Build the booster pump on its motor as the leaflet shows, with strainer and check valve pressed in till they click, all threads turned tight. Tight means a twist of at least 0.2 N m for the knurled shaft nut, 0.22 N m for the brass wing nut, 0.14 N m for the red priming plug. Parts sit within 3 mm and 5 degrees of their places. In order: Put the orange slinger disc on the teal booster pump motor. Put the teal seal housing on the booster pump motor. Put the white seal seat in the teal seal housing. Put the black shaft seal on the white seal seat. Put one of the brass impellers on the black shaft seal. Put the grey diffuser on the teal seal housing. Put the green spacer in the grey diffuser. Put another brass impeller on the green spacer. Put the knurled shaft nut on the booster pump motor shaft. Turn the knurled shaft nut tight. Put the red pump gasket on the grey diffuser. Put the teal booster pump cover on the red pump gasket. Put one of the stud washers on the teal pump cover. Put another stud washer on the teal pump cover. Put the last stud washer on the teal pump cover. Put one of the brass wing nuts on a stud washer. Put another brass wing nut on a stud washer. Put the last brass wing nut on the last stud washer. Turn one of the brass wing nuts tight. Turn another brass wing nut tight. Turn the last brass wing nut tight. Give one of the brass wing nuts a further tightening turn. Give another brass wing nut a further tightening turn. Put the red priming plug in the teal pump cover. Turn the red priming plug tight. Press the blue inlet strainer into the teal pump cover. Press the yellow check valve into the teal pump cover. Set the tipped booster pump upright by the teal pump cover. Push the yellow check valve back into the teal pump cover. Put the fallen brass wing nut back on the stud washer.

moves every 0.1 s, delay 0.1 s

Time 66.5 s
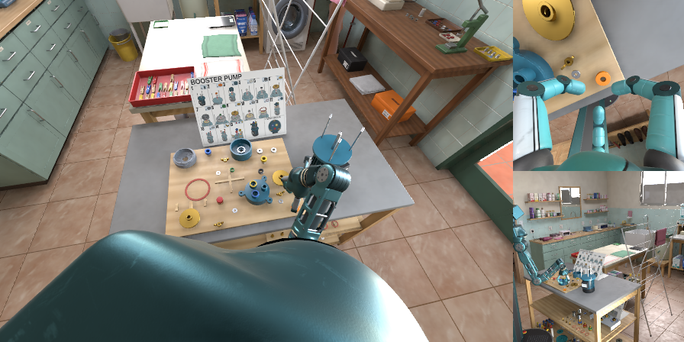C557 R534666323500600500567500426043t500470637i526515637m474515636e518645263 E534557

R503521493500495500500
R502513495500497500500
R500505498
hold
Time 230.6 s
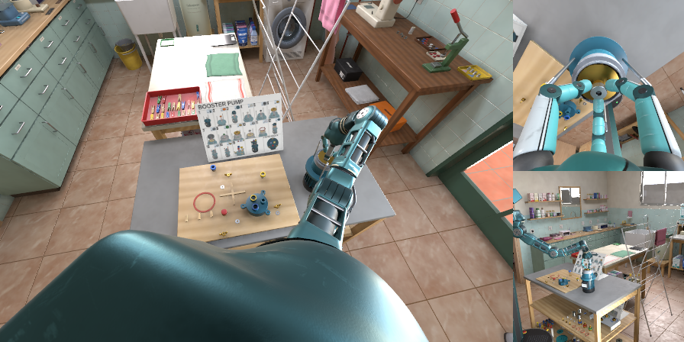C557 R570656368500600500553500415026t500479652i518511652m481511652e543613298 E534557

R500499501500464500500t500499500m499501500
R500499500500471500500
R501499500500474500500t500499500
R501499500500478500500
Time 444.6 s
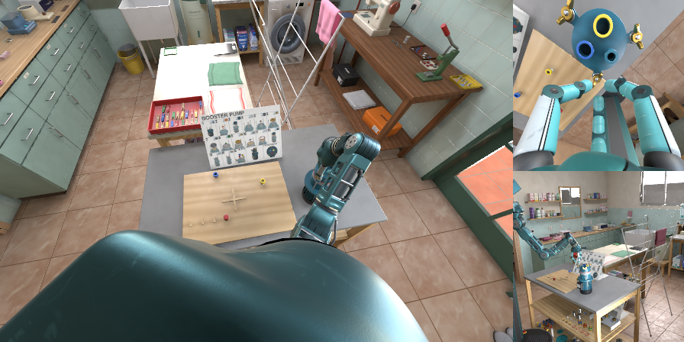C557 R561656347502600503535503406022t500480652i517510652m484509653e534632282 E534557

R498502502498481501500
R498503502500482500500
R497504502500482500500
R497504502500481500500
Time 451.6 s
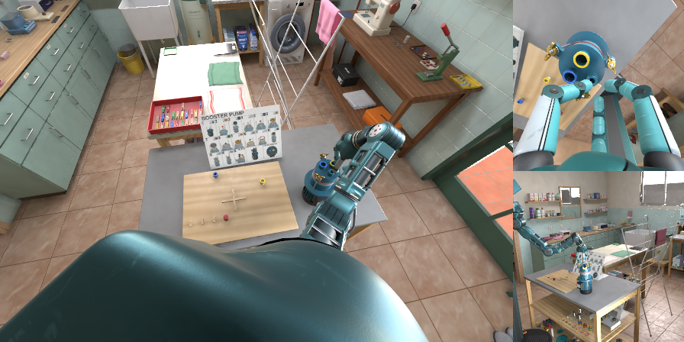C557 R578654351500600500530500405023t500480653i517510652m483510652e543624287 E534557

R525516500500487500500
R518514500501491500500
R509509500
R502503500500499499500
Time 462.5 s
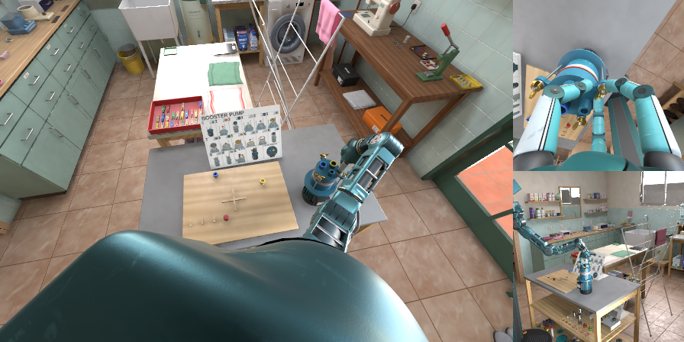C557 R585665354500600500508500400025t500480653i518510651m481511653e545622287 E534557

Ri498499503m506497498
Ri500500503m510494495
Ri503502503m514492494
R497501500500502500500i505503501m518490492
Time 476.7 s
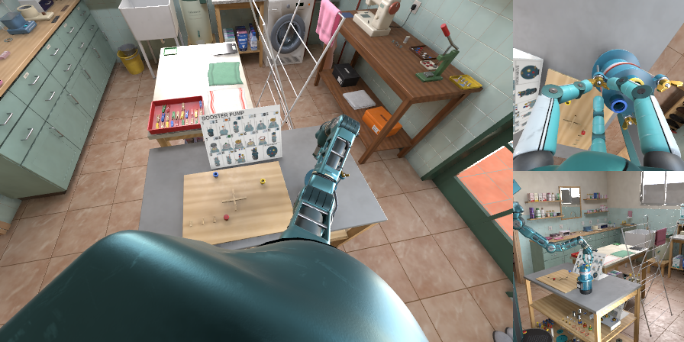C557 R567665374509600503511502401026t500480652i521512655m483510652e535620297 E534557

R502497501500495500500
R502493501500495500500
R502485501500497501500
R501478502t500504500
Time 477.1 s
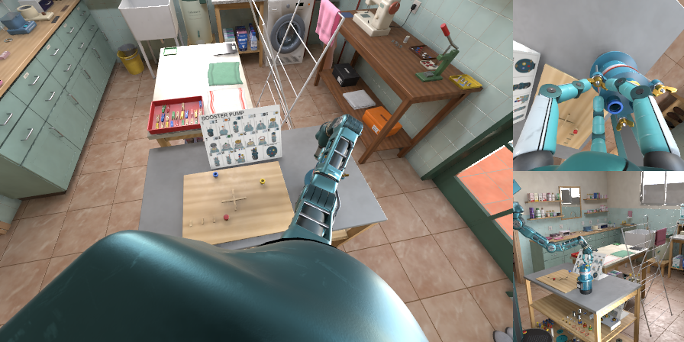C557 R568665373509600502520501402026t500477652i518511654m483510652e536619297 E534557

R501482501t500512499i489494496
R499495499t500510498
Rt500502499
hold
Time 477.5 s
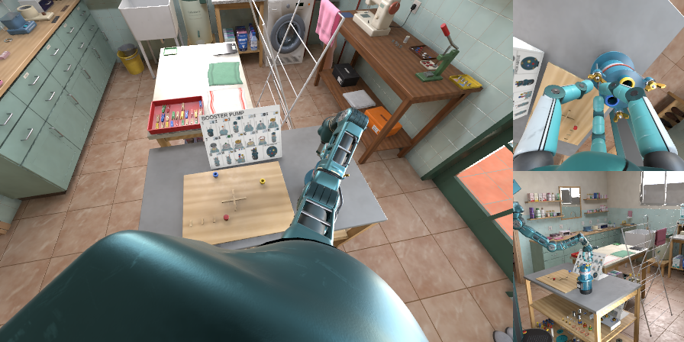C557 R568659374508600503521501402014t500483652i508505650m483510652e537618299 E534557

hold
R500500500
Rt500495500i513508502m496502500
Rt500490501i516509502m491505500
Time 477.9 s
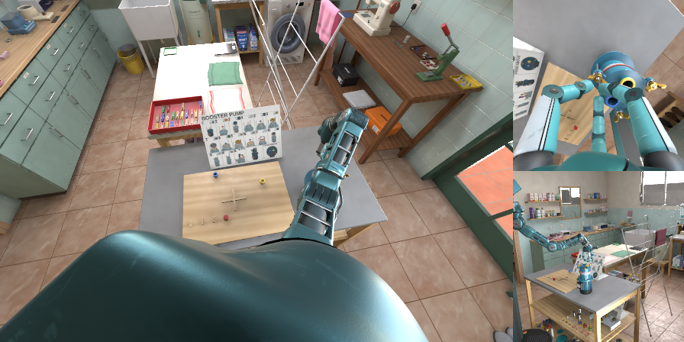C557 R568659374508600503521501402015t500481652i507504650m483510652e536618298 E534557

Rt500485501i520512502m487507500
Rt500484500i517510501m485509500
Rt500484500i519511500m484509500
Rt500482500i519511500m483510500
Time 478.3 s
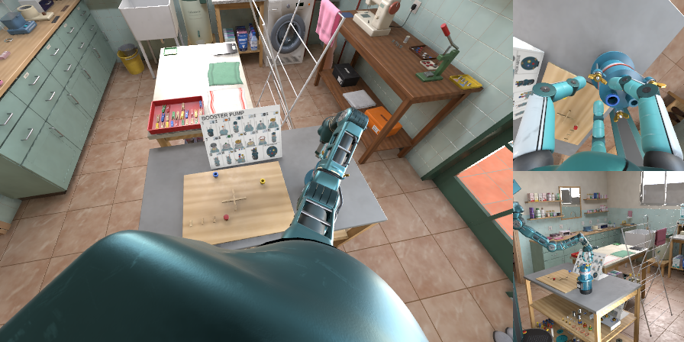C557 R568659374508600503521501402048t500466653i526515653m472516652e537618298 E534557

Rt500481500i519511500m483510500
Rt500481500i518510500m483510500
Rt500484500i517510500m483510500
Rt500482500i516509500m484509500
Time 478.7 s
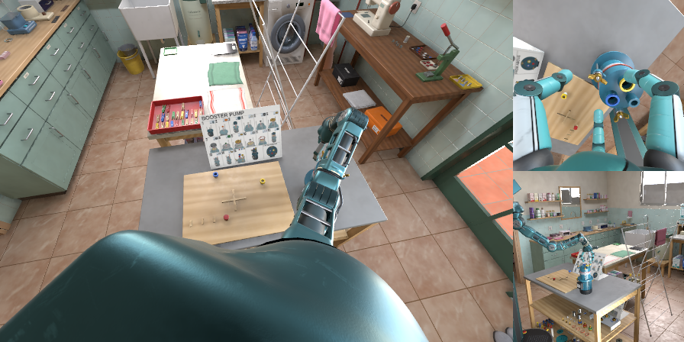C557 R568659374508600503521501402094t500444653i548528653m452528653e537618298 E534557

Rt500484500i516509500m486508500
Rt500484500i515508499m489506500
Rm491505500
Rm493504499
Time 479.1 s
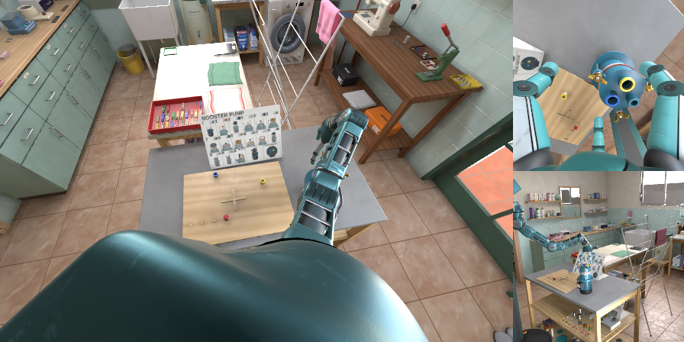C557 R568659374508600503521501402138t500423653i568539653m434538653e537618298 E534557

Rt500496500
Rt500496499m498501500
Rt500498499
R495498498500498500500t500509499i495497500m506497500
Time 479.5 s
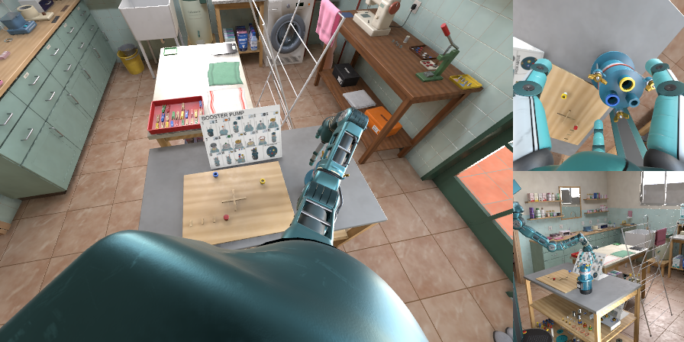C557 R568659374508600503521501402148t500416653i573542652m428542652e537618298 E534557

R486494494499495501500t500513500i490494500m511494500
R474494489498492502500t500512500i489494500
R462498484498488503500t500509500i490494500m509495500
R454504481498485503500t500506500i490494500m510494500
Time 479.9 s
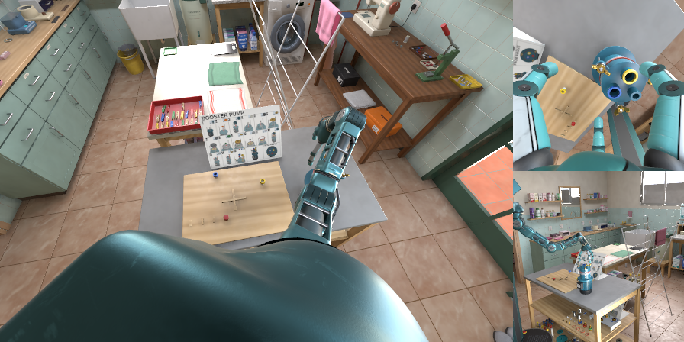C557 R562657371506600502527500404130t500427652i564537653m437537653e534620297 E534557

R451508480498484503500t500505500i490494500m510494500
R451511479498483503500t500505500i490494500m510494500
R452514479498483503500t500506500i490494500m510494500
R453517480499483502500t500507500i490494500m510494500
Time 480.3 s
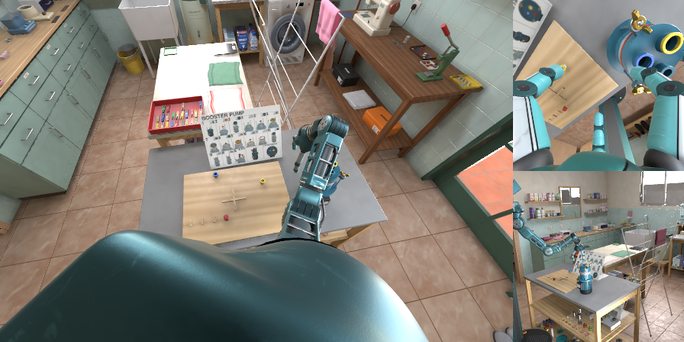C557 R542660363502600501548500412108t500434653i552530652m447530653e526629291 E534557

R454520480499484502500t500508500i490494500m510494500
R455522480499484501500t500509500i490494500m510494500
R455523480499484501500t500509500i490494500m510494500
R456524480500484501500t500509500i490494500m510494500
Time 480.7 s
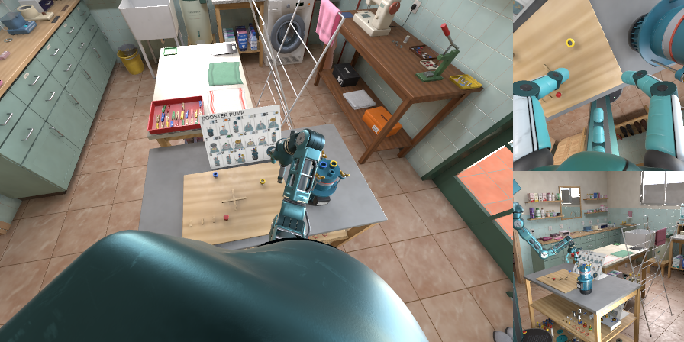C557 R522668354501600500568500427084t500444653i540523652m459524653e517637283 E534557

R457526481500485501500t500510500i490494500m511494500
R458529482500487500500t500512500i490494500m511494500
R459531482500488500500t500512500i496497500m505497500
R461532483500489500500t500512500i496497500m504497500
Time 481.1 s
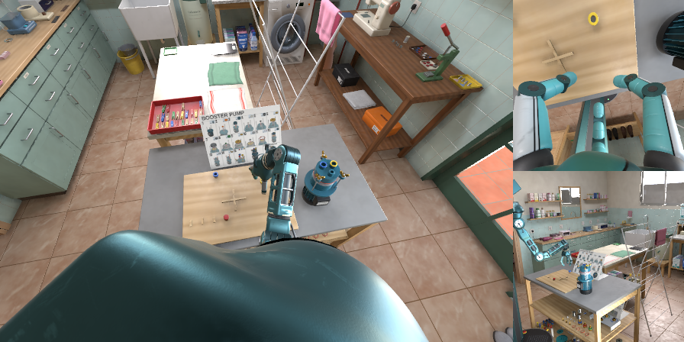C557 R504679346500600500582500443057t500456653i529517653m471517653e510642273 E534557

R462534483500490501500t500512500
R462535483500490501500t500507498i488493496m512493496
R463535483500491501500t500501500i499499500m501499500
R463535484500491500500t500503499i496498499m504498499
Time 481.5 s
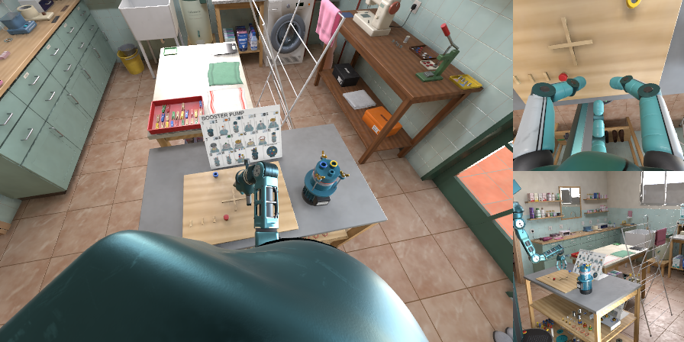C557 R487694338500600500590500457040t500470652i524514652m477514652e505645265 E534557

R463536484500491500500t500502501i505503502m495503502
R464535485500492501500
R466534485500492501500
R470529487500493501500
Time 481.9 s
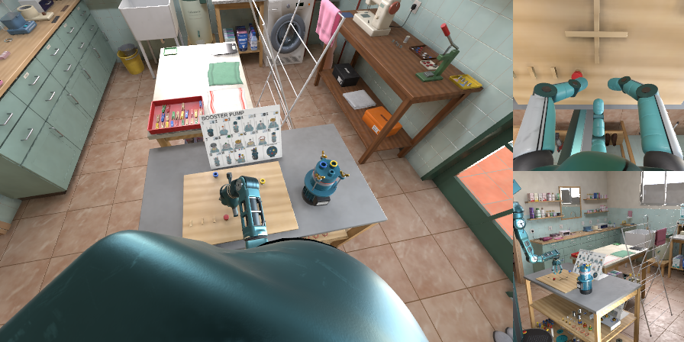C557 R472709331501600500595499469038t500472652i523513652m477513652e501646262 E534557

R477522490501495501500
R486513494501497501500
R495506497
hold
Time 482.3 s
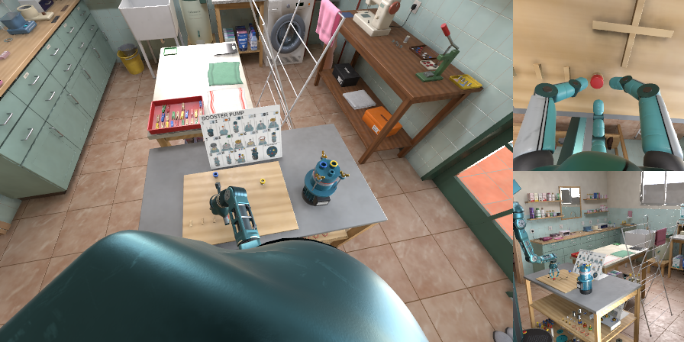C557 R462719327500600500597500477040t500472652i524514653m476514653e498646261 E534557

hold
hold
R500508500
R500516500
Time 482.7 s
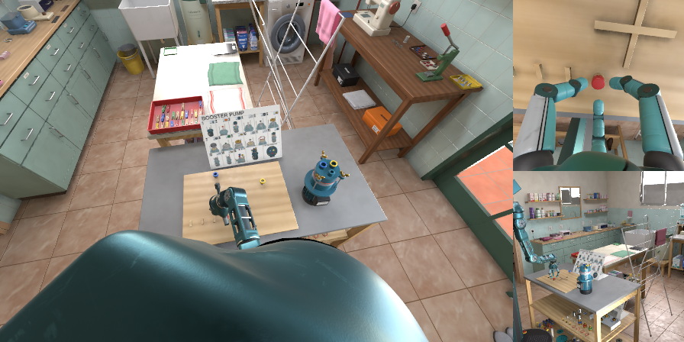C557 R461719327500600500597500477040t500472652i524514653m476514653e498646261 E534557

R500516500
R500512500
R500507500
hold
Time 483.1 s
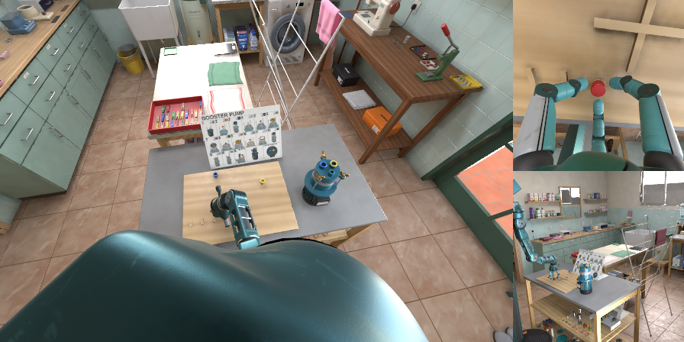C557 R461725327500600500597500477040t500472652i525514653m476514653e498645263 E534557

hold
hold
Rt500505500i495497500m505497500
hold
Rt500505500m505497500
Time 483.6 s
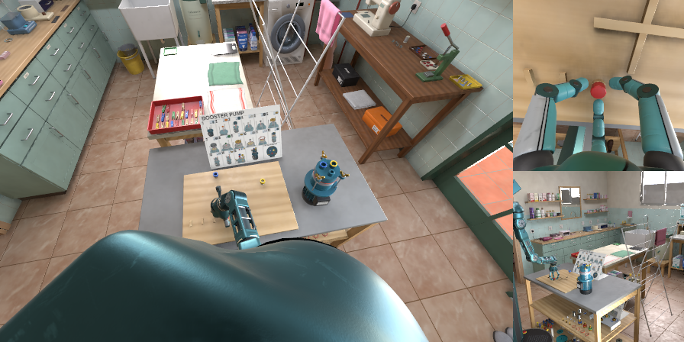C557 R461726327500600500597500477036t500474653i523513653m477513653e498645264 E534557

Rt500505500i495497500m505497500
Rt500505500i495497500m505497500
Rt500505500i495497500m505497500
Rt500505500i495497500m506497500
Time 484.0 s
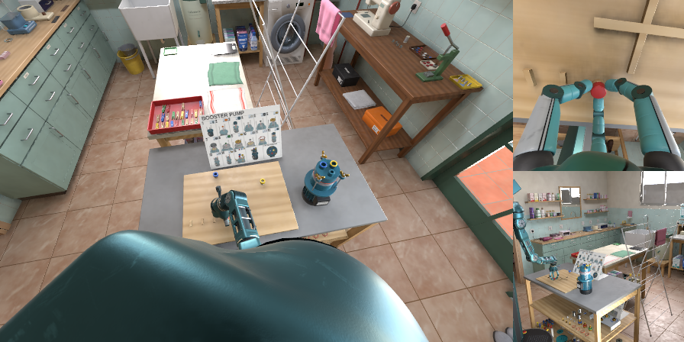C557 R461726327500600500597500477023t500480653i517510653m483510653e498645264 E534557

Rt500503498i496497497m505497497
Rt500508496i489494494m511494493
Rt500512493i484491490m517490489
Rt500513494i483490491m517490490
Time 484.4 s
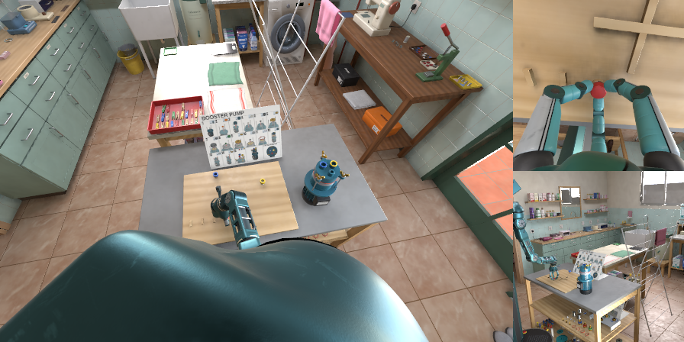C557 R461726327500600500597500477020t500481652i516509652m484509653e498645264 E534557

Ri484491491
hold
hold
R501489500
R503477501
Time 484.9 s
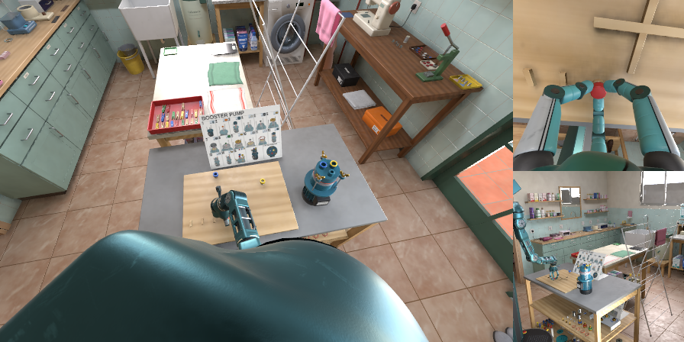C557 R461726327500600500597500477019t500482652i516509652m485509652e498645264 E534557

R512466504500501500500
R522460508
R532460512499502500500
R538461514499502499500
